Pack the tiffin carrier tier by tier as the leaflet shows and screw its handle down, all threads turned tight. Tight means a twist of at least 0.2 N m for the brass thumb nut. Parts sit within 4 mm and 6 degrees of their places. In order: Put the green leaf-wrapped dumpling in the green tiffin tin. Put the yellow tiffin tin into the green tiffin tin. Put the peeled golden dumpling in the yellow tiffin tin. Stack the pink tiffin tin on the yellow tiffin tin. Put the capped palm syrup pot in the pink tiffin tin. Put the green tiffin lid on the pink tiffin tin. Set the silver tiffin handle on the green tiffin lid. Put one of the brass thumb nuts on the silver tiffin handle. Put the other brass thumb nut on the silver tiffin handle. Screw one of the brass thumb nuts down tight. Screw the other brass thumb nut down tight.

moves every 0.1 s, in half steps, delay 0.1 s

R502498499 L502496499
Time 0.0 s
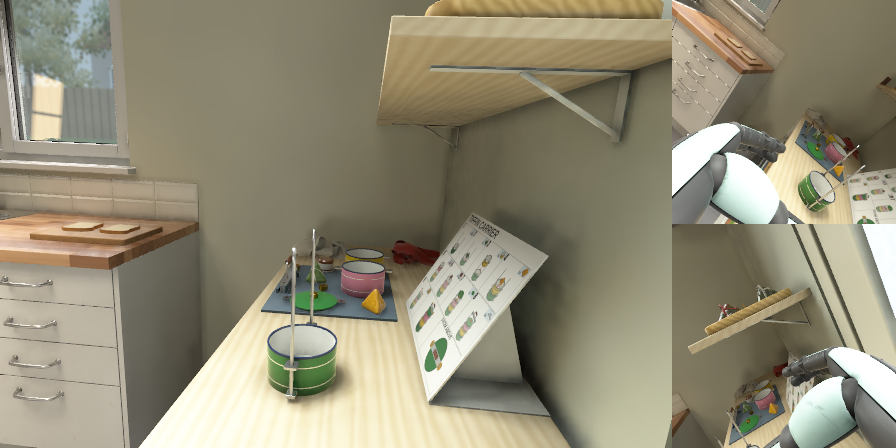C511 R541487285430527567567491574081t513490603i520589604m505590605e559550220 L425525305586517549551480417081t513510603i520411604m505411605e399540196

hold
Li501500500
Lm501500500
Li502500500m502500500
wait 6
Ri501500500
Rm501500500
Ri502500500m502500500
hold
hold
hold
hold
hold
B499502500
B498509499
L499498498 B495518498
B493527497
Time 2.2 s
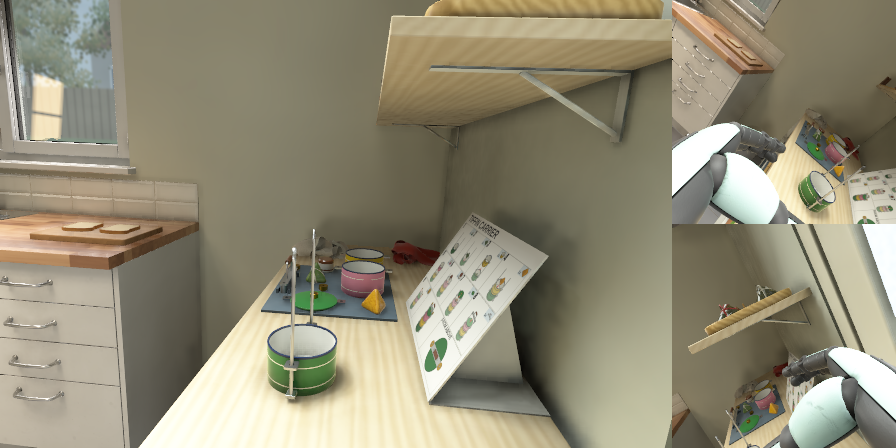C511 R541487285430526567567491573081t513490603i520589604m505590605e557550221 L424524305586518549551480417081t513510603i520411604m505411605e397540196

R485496501 B491535496
B488542495
B486549494
B485555493
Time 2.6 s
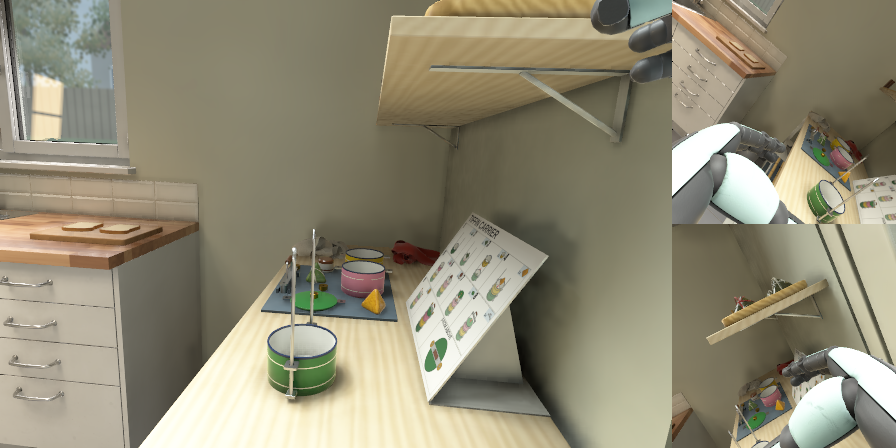C511 R526487288431526568568491573081t513490603i520589604m505590605e542550223 L410524310586518548550480416081t513510603i520411604m505411605e382540200

B485559492
B484563492
B482565492
B482566492
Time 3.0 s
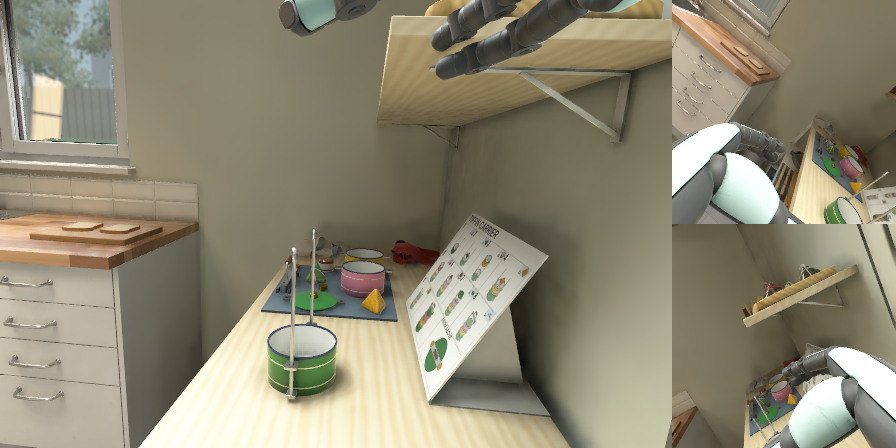C511 R502487293433526569570491571081t513490603i520589604m505590605e517550228 L386524317587517546548480415081t513510603i520411604m505411605e357540209

B483565492
B483563493
B483561493
B485557493
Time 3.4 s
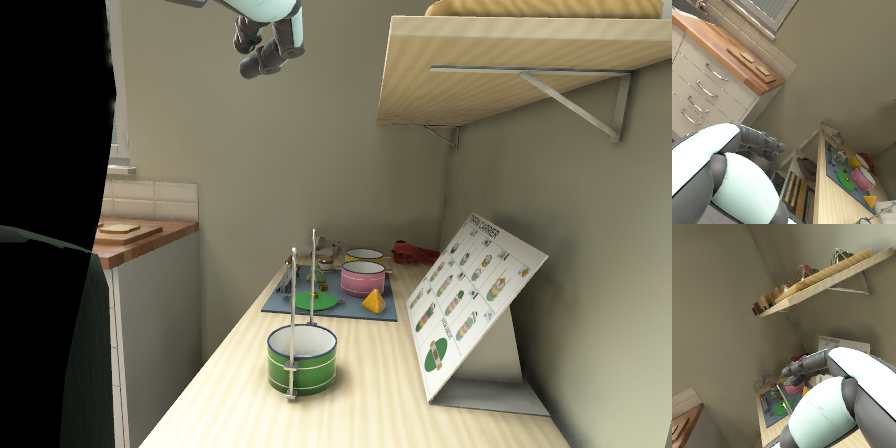C511 R474487300435527571571491569081t513490603i520589604m505590605e489550234 L359525326588517543546479414081t513510603i520411604m505411605e328540218

B487551494
B488545494
B489538495
B492530497
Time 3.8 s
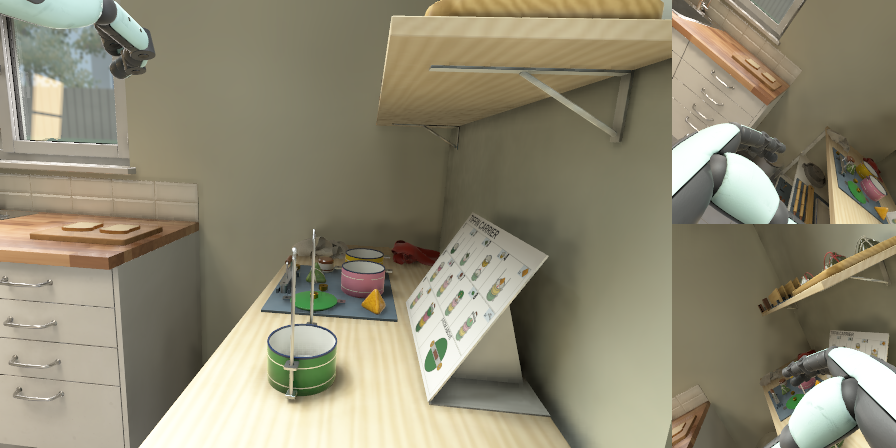C511 R453487305436527572573491568081t513490603i520589604m505590605e466550239 L339525334589517542545479413081t513510603i520411604m505411605e305540227

B494522498
B496513498
hold
B501503496
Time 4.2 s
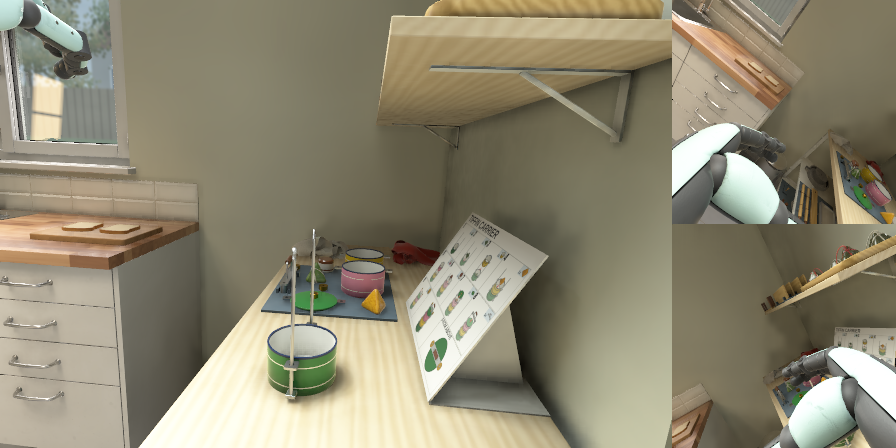C511 R443487308437527573573491567081t513490603i520589604m505590605e456550241 L329525337590517541544479412081t513510603i520411604m505411605e295540230

B502508491
B502514486
B502519481
B503524476
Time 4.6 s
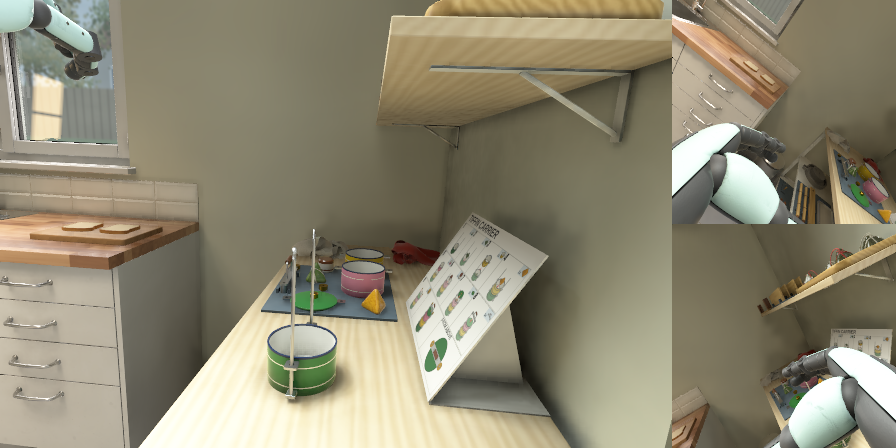C511 R445487308438526574575492565081t513490603i520589604m505590605e454550242 L332524341590518539542480411081t513510603i520411604m505411605e292540235

B504529471
B504534466
B505539461
B507543456
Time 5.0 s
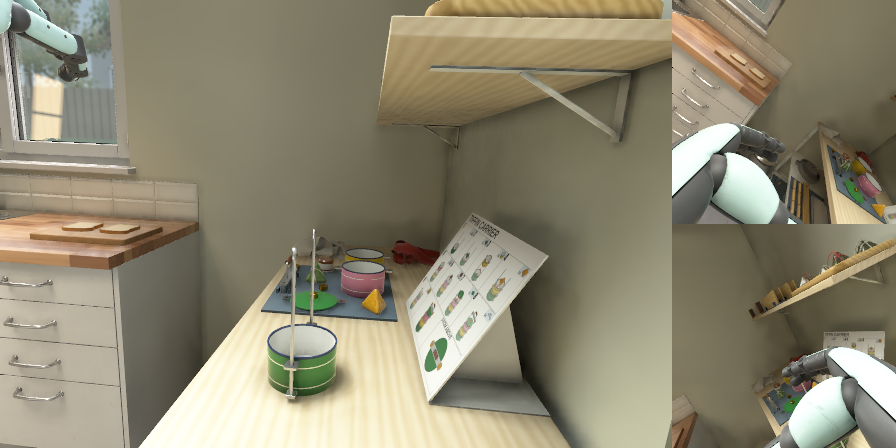C511 R441487312445526579581491559081t513490603i520589604m505590605e446550245 L331524355594517531534480408081t513510603i520411604m505411605e284540253

B507547452
B508551448
B509555445
B509558442
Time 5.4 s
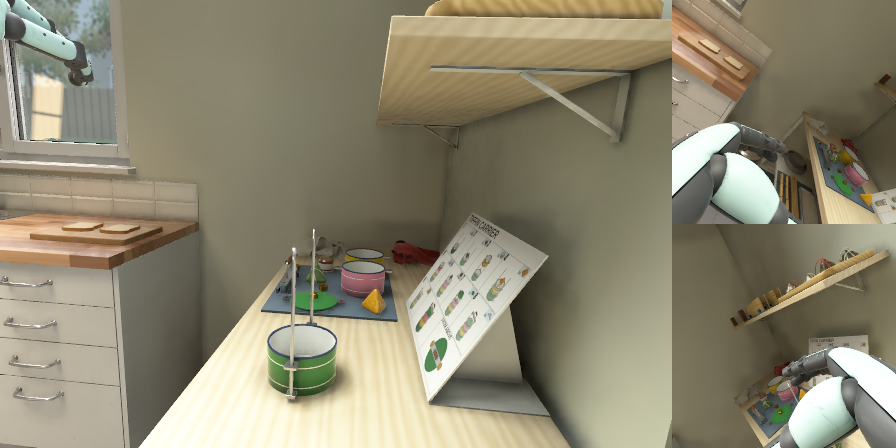C511 R439487318457526587588491546081t513490603i520589604m505590605e433550251 L336524376597517517520480404081t513510603i520411604m505411605e274540283

B509560439
B510563436
B511565434
B511567432
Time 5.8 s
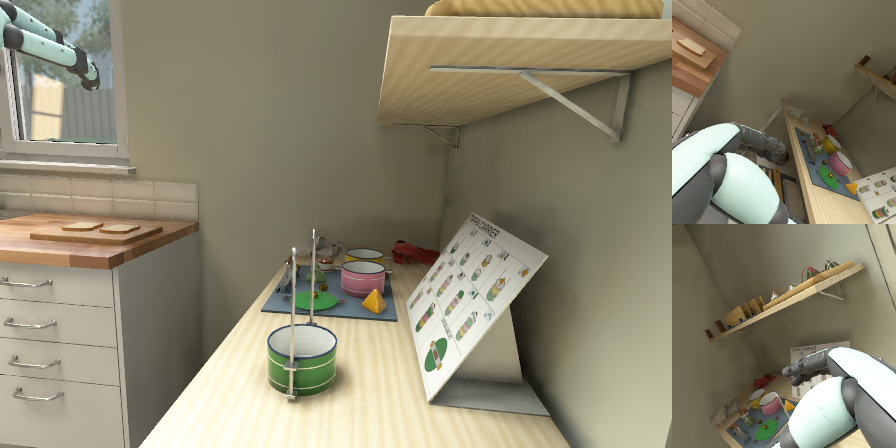C511 R436487327474526593595491529081t513490603i520589604m505590605e418550262 L346524403598517498502480402081t513510603i520411604m505411605e268540323

B512568431
B512569430
B512570430
B512570429
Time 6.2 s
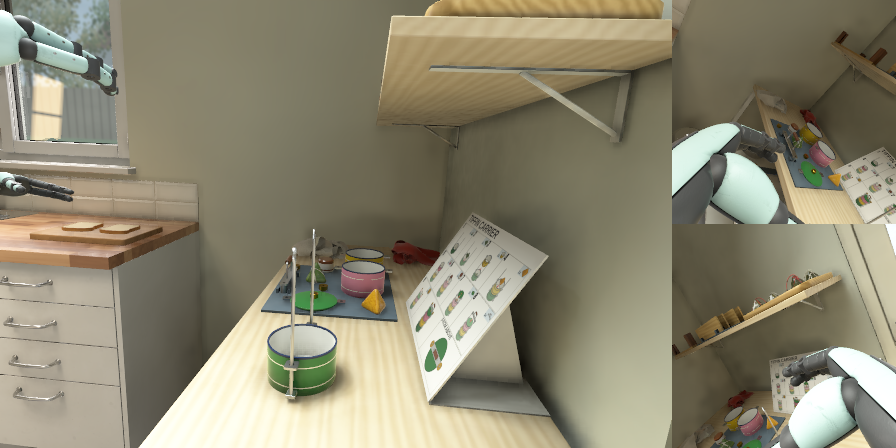C511 R435487338495527596599491508081t513490603i520589604m505590605e404550278 L363525431596517477481480404081t513510603i520411604m505411605e271540368

B512569429
B512569430
B511568432
B511566433
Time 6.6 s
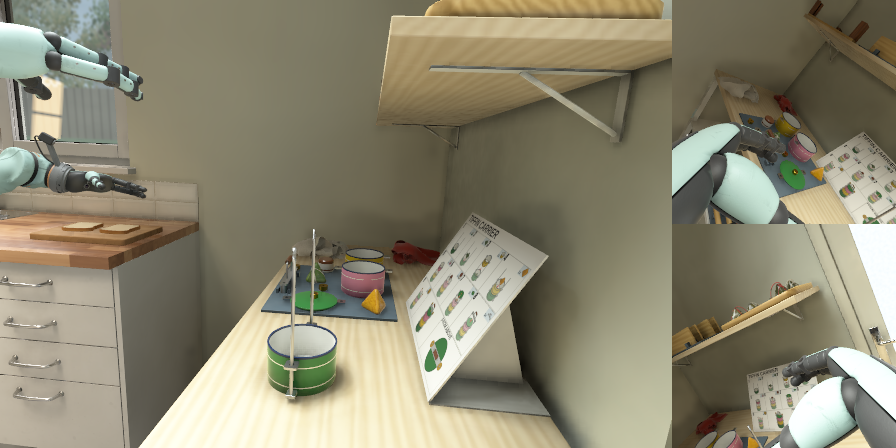C511 R437487348516526595599491486081t513490603i520589604m505590605e394550296 L387524455589517457460480410081t513510603i520411604m505411605e283540414

B511564435
B510563437
B509560440
B509557443
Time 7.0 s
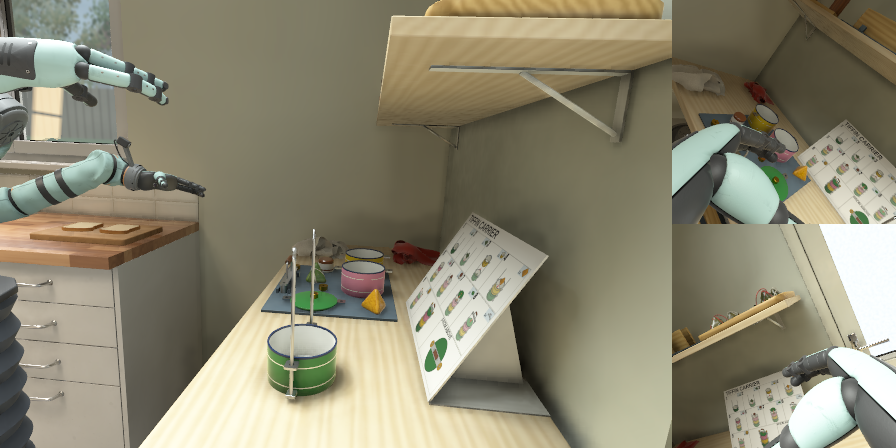C511 R440487357534527590594491467081t513490603i520589604m505590605e388550315 L413525472578517440443480420081t513510603i520411604m505411605e303540453

B509553446
B508550449
B507546453
B506541458
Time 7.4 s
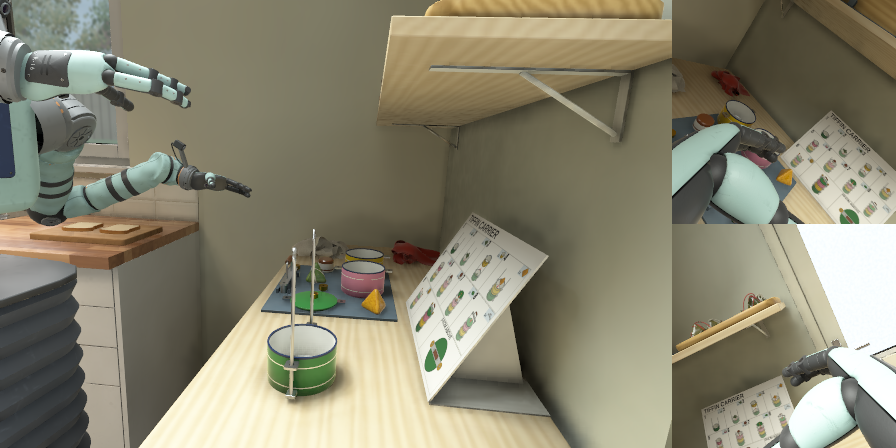C511 R445487365549527583587491451081t513490603i520589604m505590605e386550332 L438525482567517428431479431081t513510603i520411604m505411605e325540482

B505537463
L498496494 B504533467
B504528472
B503523477
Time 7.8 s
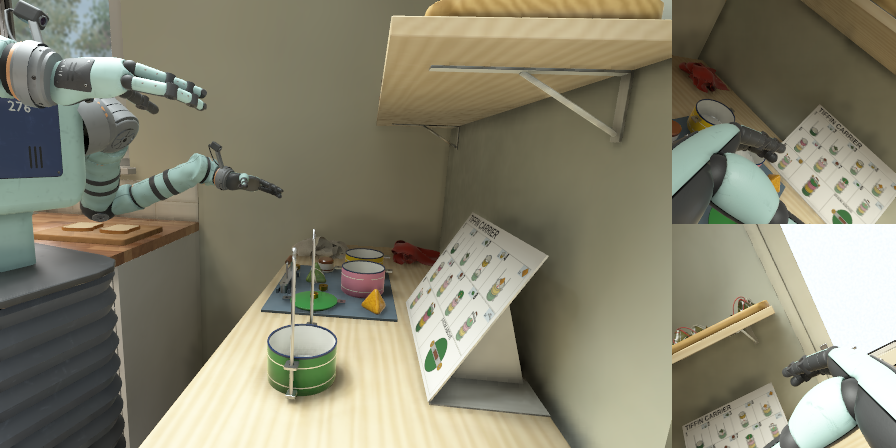C511 R449487369558527577581491441081t513490603i520589604m505590605e386550343 L456525486558517420423479440081t513510603i520411604m505411605e344540499

B502517482
B502512488
B501507493
hold
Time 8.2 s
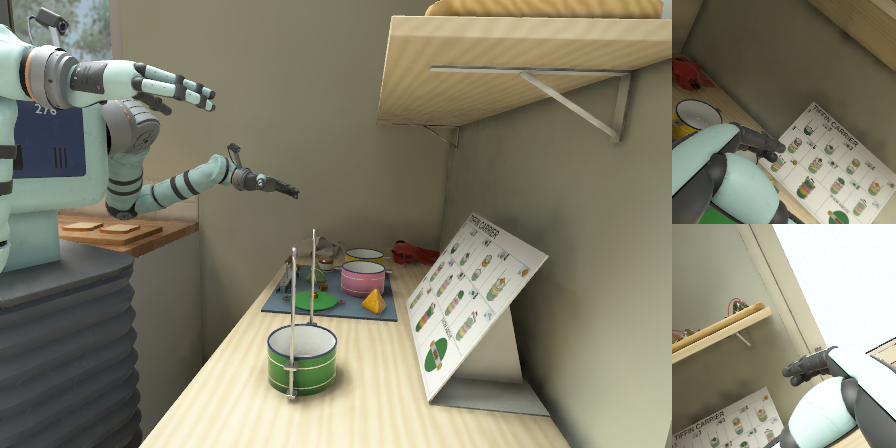C511 R451487371563527573577491437081t513490603i520589604m505590605e387550349 L465525488553517417420479444081t513510603i520411604m505411605e353540507

hold
hold
hold
hold
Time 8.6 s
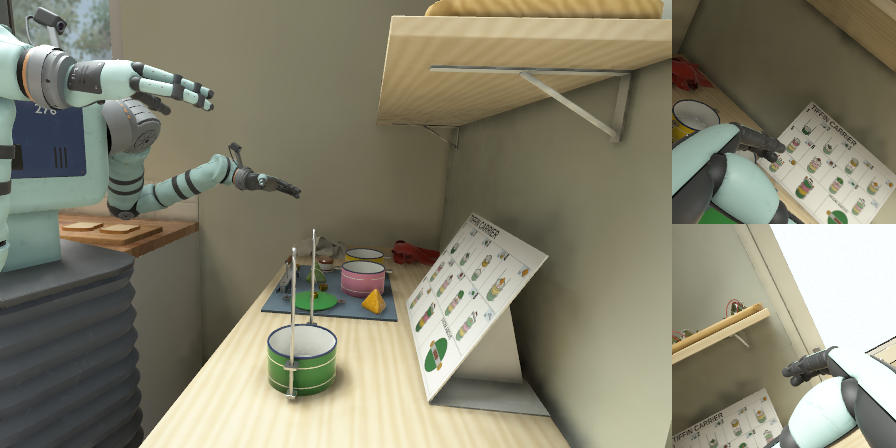C511 R451487370563526573577491437081t513490603i520589604m505590605e387550349 L465524487553517417419480444081t513510603i520411604m505411605e354540508

hold
hold
hold
hold
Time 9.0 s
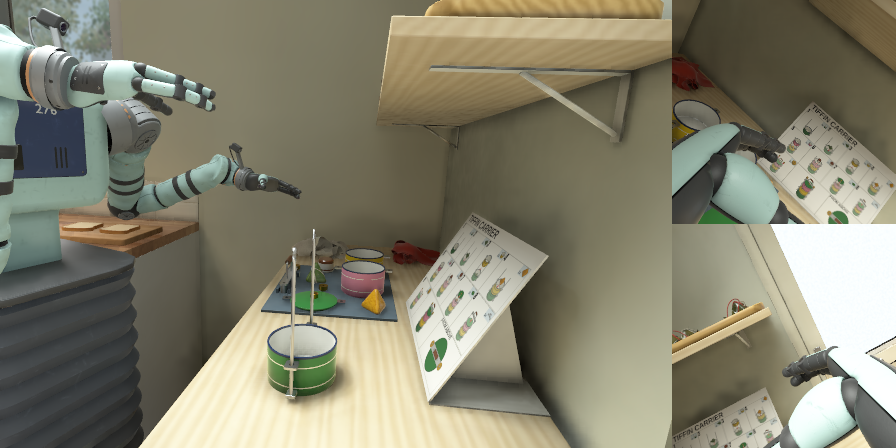C511 R451487371563527573577491437081t513490603i520589604m505590605e387550349 L465525488553517417419479444081t513510603i520411604m505411605e354540508

hold
hold
R500496504493496498500
R497492516480488493500e508494465
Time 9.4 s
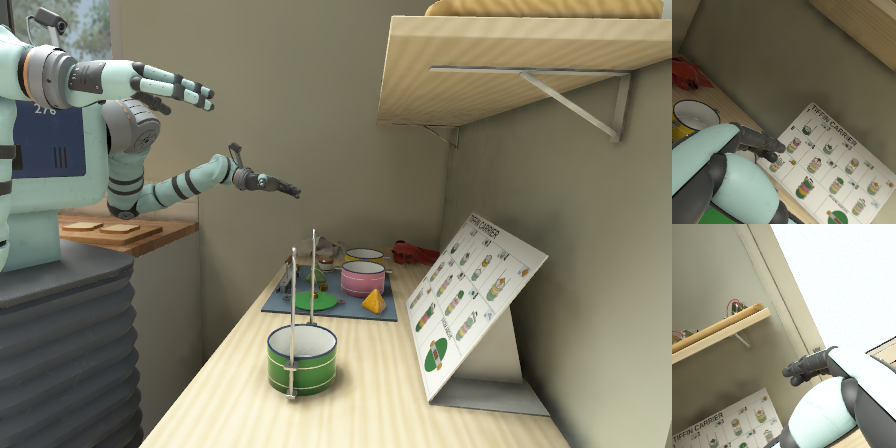C511 R451487370563526573577491437081t513490603i520589604m505590605e387550349 L465525487553517417419480444081t513510603i520411604m505411605e354540508

R495490526467482487500e512486436
R490492531453474483500e514474411
R487500535442468481500e515460392
R485510529433464482500e513442375
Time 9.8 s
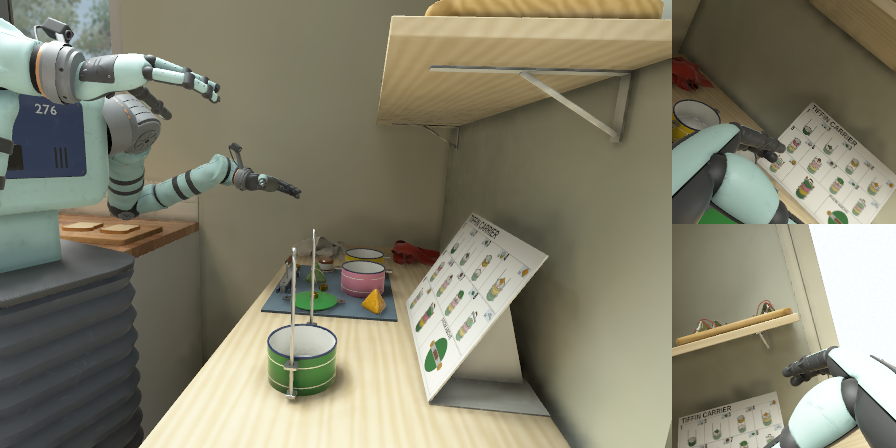C511 R450486376556539573583470452081t513490603i520589604m505590605e390546337 L465525488553517417419480444081t513510603i520411604m505411605e354540507

R486520518428464484500e509422366
R485528501427464489500e499402366
R487532482431468494500e484390373
R488528462437474498500e472382387
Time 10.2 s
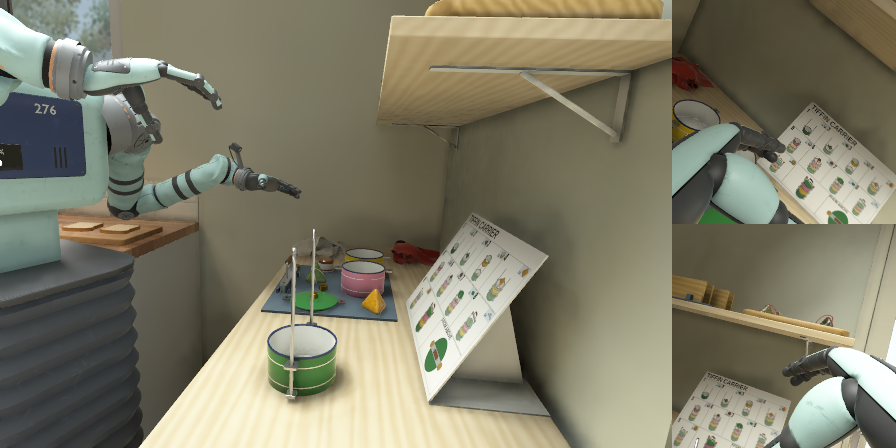C511 R447492380545569556584447497081t513490603i520589604m505590605e391530309 L465525488553517417419479444081t513510603i520411604m505411605e354540508

R489520449444480500500e463382403
R491512443456486502500e457392424
R492504445467492502500e455408444
R493498453475496503500e462428461
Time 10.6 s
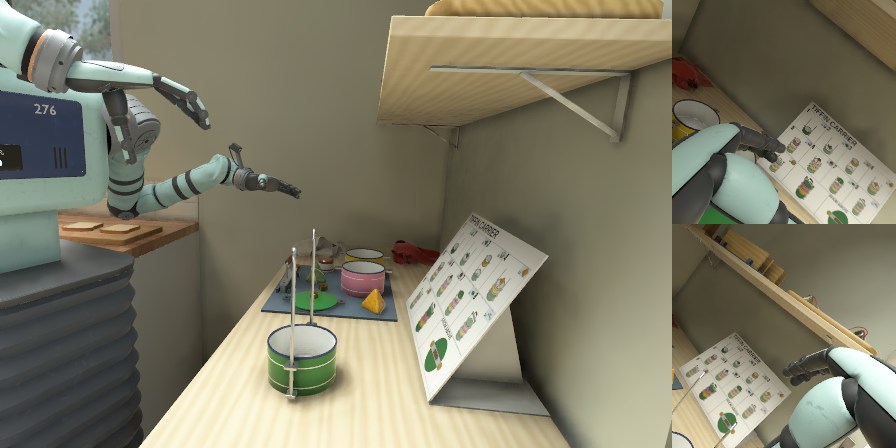C511 R445498370540587530582452532081t513490603i520589604m505590605e384506288 L465525487553517417419480444081t513510603i520411604m505411605e354540508

R496496467484498502500e474452478
R498494484492498501500
hold
R499498498
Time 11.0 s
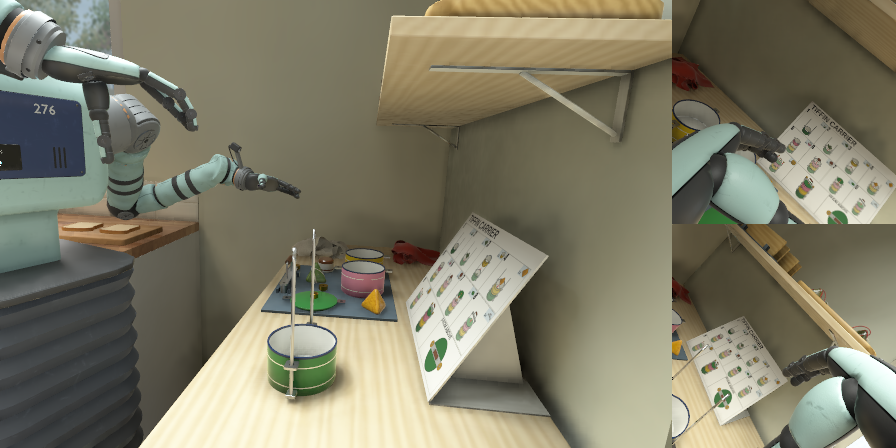C511 R444498362538590519581457540081t513490603i520589604m505590605e378495282 L465525487553517417419480444081t513510603i520411604m505411605e354540508

hold
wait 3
R497496499
R497494499
hold
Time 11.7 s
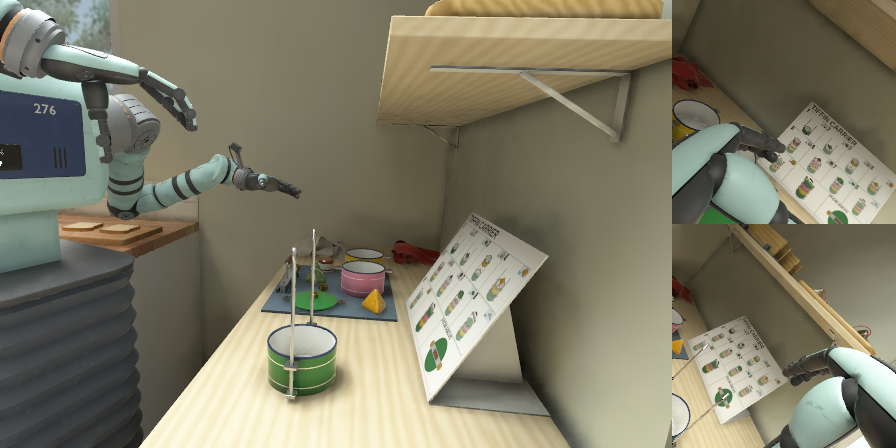C511 R444498362538591519581458540081t513490603i520589604m505590605e378495282 L465525487553517417419480444081t513510603i520411604m505411605e354540508

hold
hold
L503500501508506499500t500496501i500508501m500505500
L506504504518510496500t500490501m500511500
L512514508526514495500t500489501m500511500
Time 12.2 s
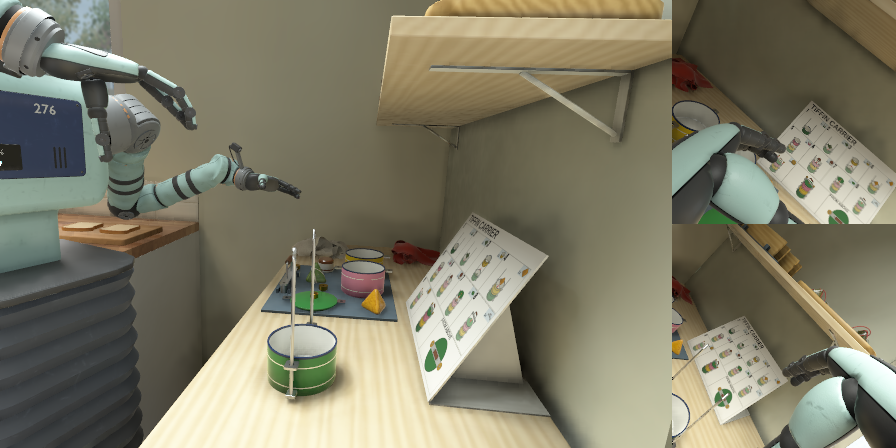C511 R444498362538591519581458540081t513490603i520589604m505590605e378495282 L465525487551519416418481446081t513510603i520413605m505411605e355540508

L516522513530518495500t500494500i500505500m500505500
L516528515532520494500t500499500i500501500
L517530517532518494500t500492501i500506501m500504500
L519530516532518494500t500499500i500501500m500502500e531504510
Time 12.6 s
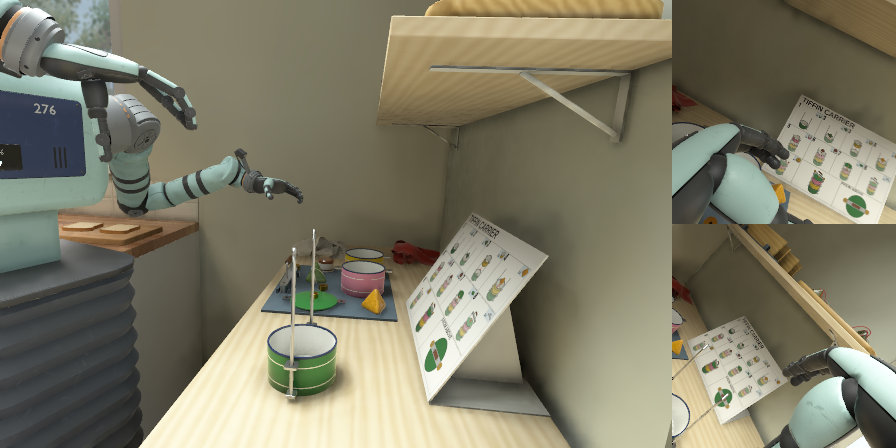C511 R444498362538591519581458540081t513490603i520589604m505590605e378495282 L468531490542535416411496454067t513500604i520421605m505421605e359539512

R497498499 L518532519532520494500t500493500i500503500m500503500e533506509
L519532521532520494500t500488500i500505500m500505500
L519534521532518494500t500502500i500499500m500499500
L519534521532518494500
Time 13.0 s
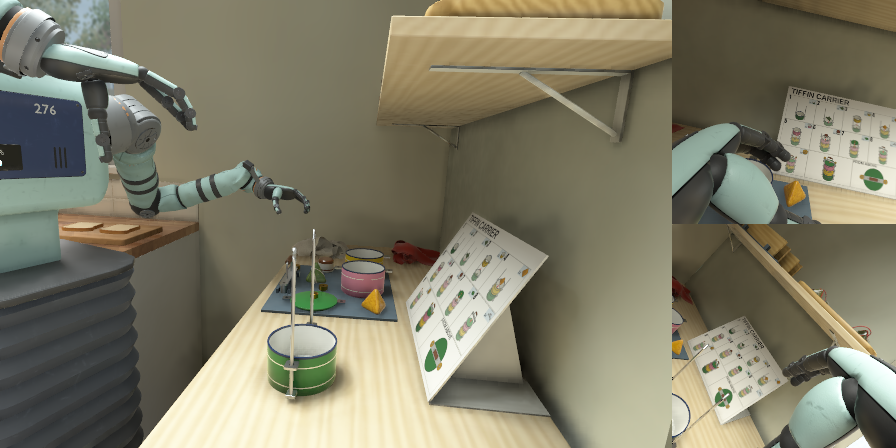C511 R444498362538591519581458540081t513490603i520589604m505590605e378495282 L472539495531553421405510469057t513493605i520425606m505424605e366539515

L517534523533520496500
L518534525535520495500
L518532525532518494500
L516532526532518494500
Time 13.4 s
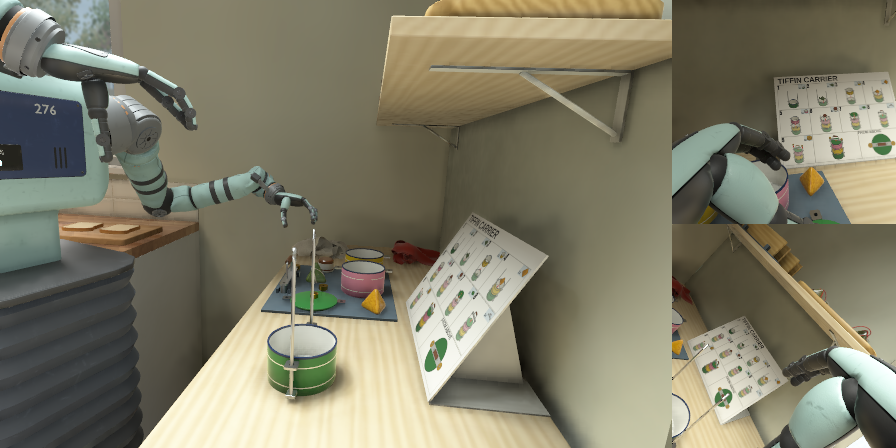C511 R444498362538591519581458540081t513490603i520589604m505590605e378495282 L477548500523571433403519487063t513498605i520423606m505422605e374539517

L516532526532520494500
L517534528532520494500
L517532528534520494500
L517530528534520494500
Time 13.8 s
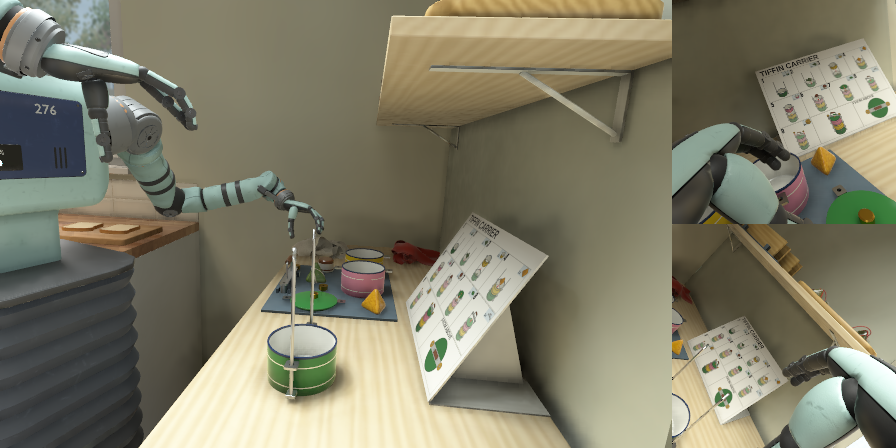C511 R444498362538591519581458540081t513490603i520589604m505590605e378495282 L481557507517584448403524508063t513498605i520422606m505422605e381539518

L515530529532518494500
L515530529532518494500e533504496
L515528529532520494500e532504494
L515528529532520494500
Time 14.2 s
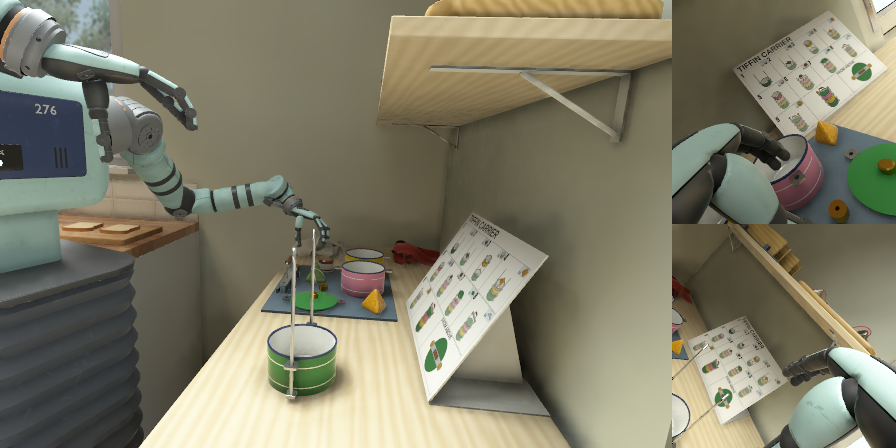C511 R444498362538591519581458540081t513490603i520589604m505590605e378495282 L485565514515594468407524528064t513498605i520422606m505422605e388539518

L512528527530520495500
L508526521526516495500
L504522511518510497500
L502512506510506498500
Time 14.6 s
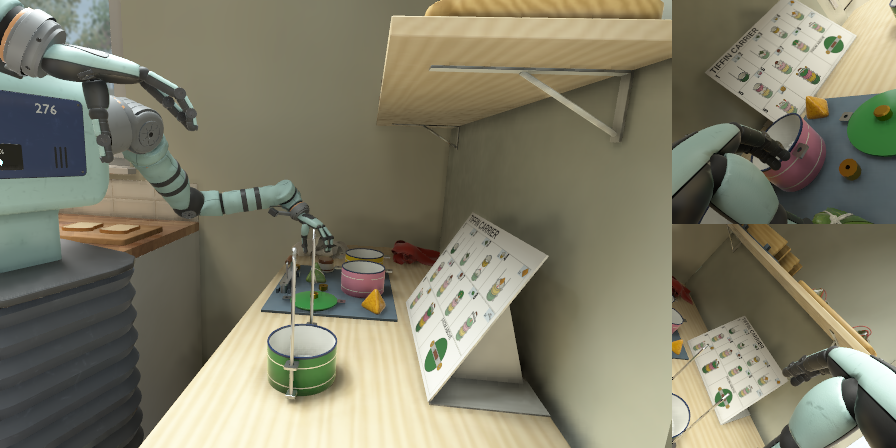C511 R444498362538591519581458540081t513490603i520589604m505590605e377495282 L488572521515598486414520547064t513498605i520422606m505422605e394540517

hold
hold
hold
hold
hold
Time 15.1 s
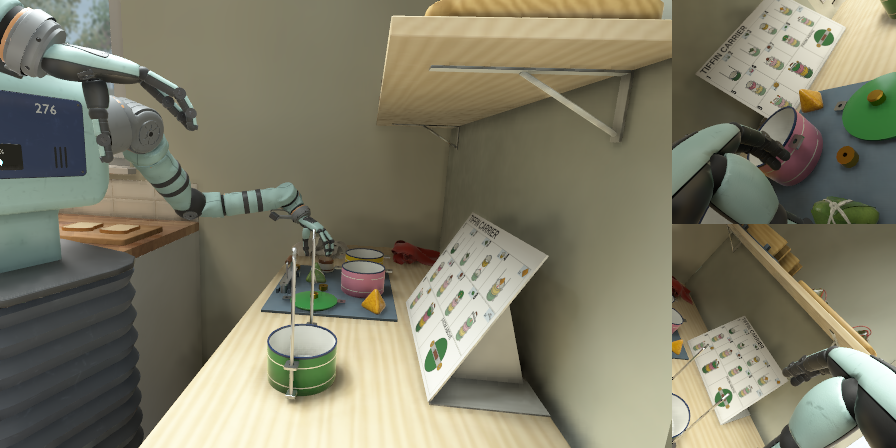C511 R444498362538591519581458540081t513490603i520589604m505590605e377495282 L488574522516598490415518550064t513498605i520422606m505422605e395540517

L495494498
L495492498
hold
hold
L497516499500496500500
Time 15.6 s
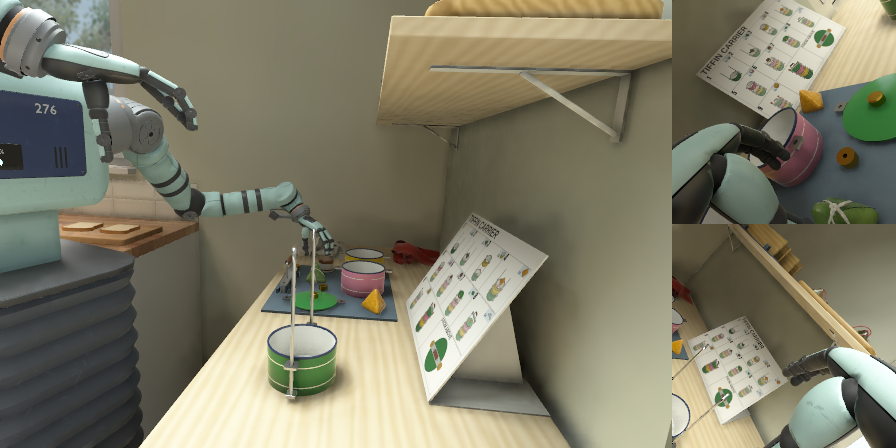C511 R444498362538591519581458540081t513490603i520589604m505590605e377495282 L488574522516598490415518550064t513498605i520422606m505422605e394540517

L497538499500494500500
L498550501502494499500
L498552501
L497544499
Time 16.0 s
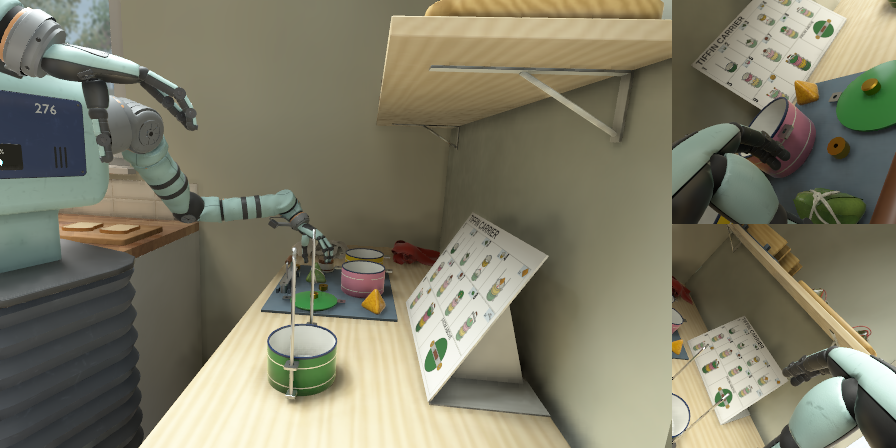C511 R444498362538591519581458540081t513490603i520589604m505590605e377495282 L488581522516598491413518547064t513498605i520422606m505422605e394543514

L497534497
L497526497
L497520499500498500500
L497510499
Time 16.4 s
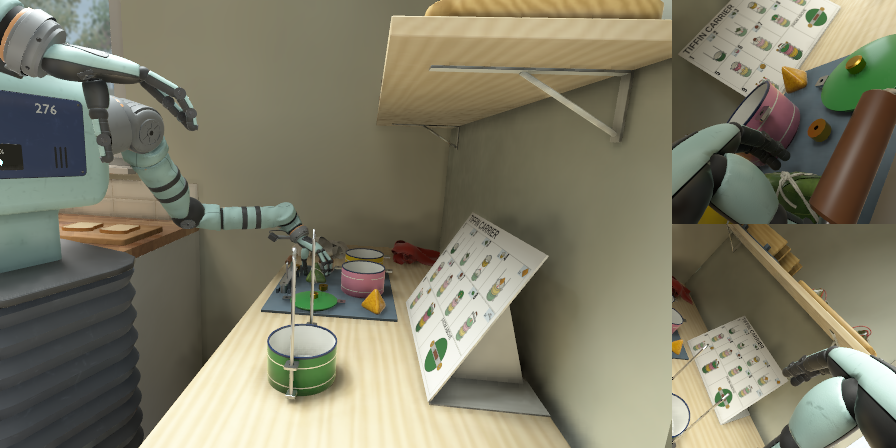C511 R444498362538591519581458540081t513490603i520589604m505590605e377495282 L488591522516598491413518547064t513498605i520422606m505422605e396546511

hold
hold
Lt500499500i500501500m500503500
Lt500494500i500507500m500508500
Lt500490500i500510500m500512500
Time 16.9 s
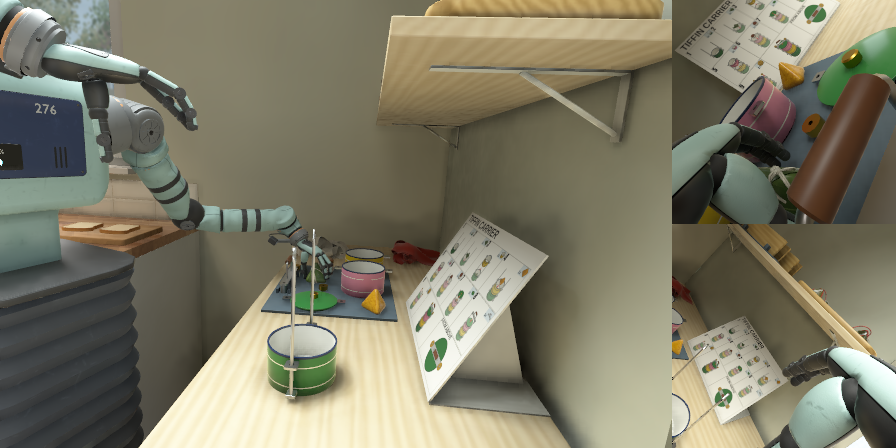C511 R444498362538591519581458540081t513490603i520589604m505590605e377495282 L488592522516598491413518546063t513498605i520423606m505423605e396547510

Lt500490500i500510500m500512500
Lt500491500i500510500m500499500
Lt500500499i500498500m500501500
Lt500497500i500498500m500503499
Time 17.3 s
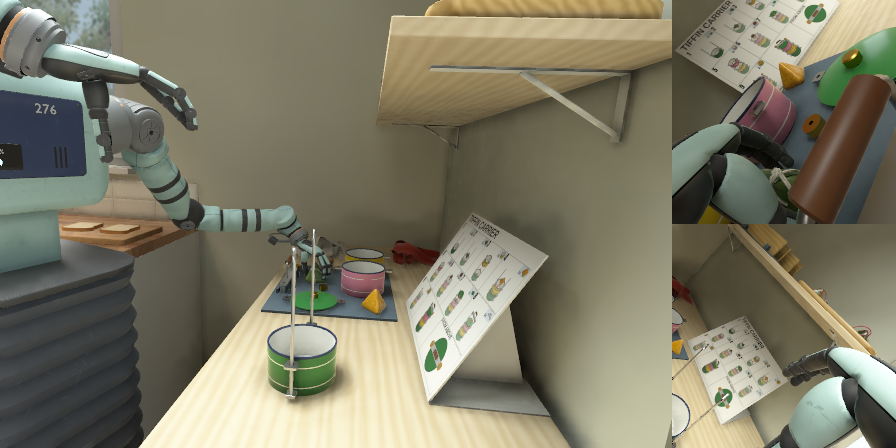C511 R444498362538591519581458540081t513490603i520589604m505590605e377495282 L488592522516598491413518546047t513492605i520434606m505431606e396547510

Lt500495499i500499499m500508498
L497492499t500494500m500506499
L498476501t500491499i500504499m500508499
L498458501t500490499i500504500m500508499
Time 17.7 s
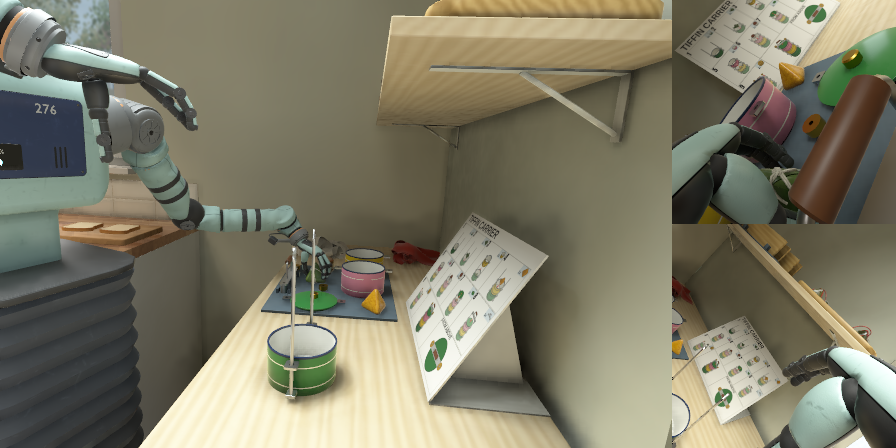C511 R444498362538591519581458540081t513490603i520589604m505590605e377495282 L488592522516598491413518546046t513490605i520433605m505432605e396547510

L497452499t500491499i500505500m500507499e494490513
L497454499t500493499i500505500m500505500e495492510
L497472499t500495499i500505500m500504500
L497488499t500503501i500500501m500498501
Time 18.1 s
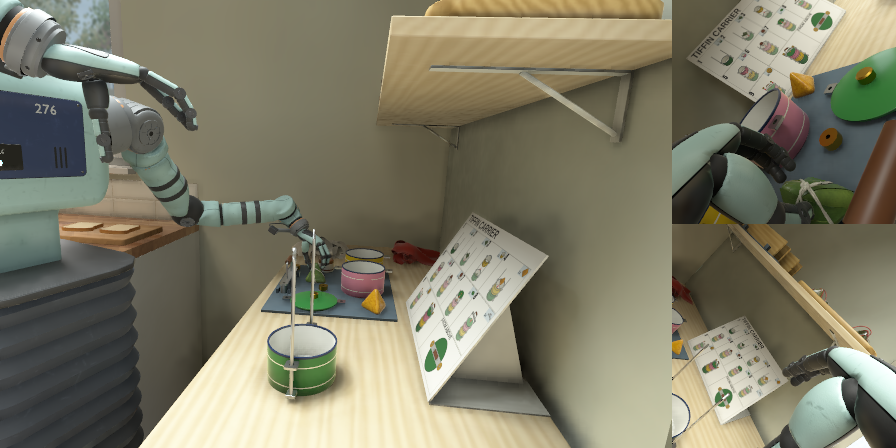C511 R444498362538591519581458540081t513490603i520589604m505590605e378495282 L488583522516598492413518546028t513480604i520438605m505441604e394544513

hold
Li500498500
Lt500505500i500497499m500496500
Lt500509500i500491499m500491500
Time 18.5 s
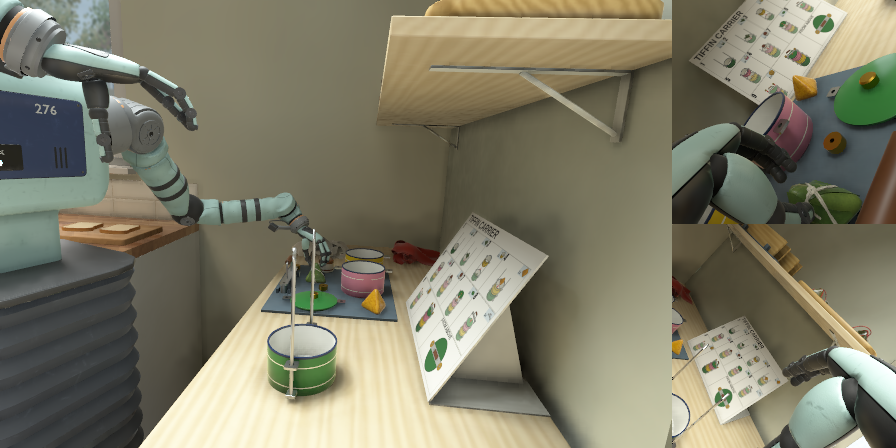C511 R444498362538591519581458540081t513490603i520589604m505590605e378495282 L488582522516598492413518546031t513482604i520439606m505439605e394544513

Lt500514500i500486500m500486500
Lt500516500i500484500m500484500
hold
Lt500507500i500494500
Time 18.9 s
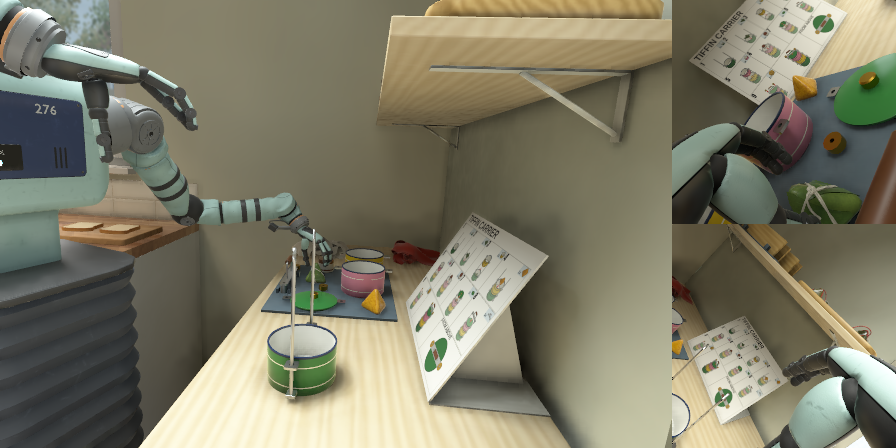C511 R444498362538591519581458540081t513490603i520589604m505590605e378495282 L488582522516598491413518546056t513494605i520426605m505426605e394544513

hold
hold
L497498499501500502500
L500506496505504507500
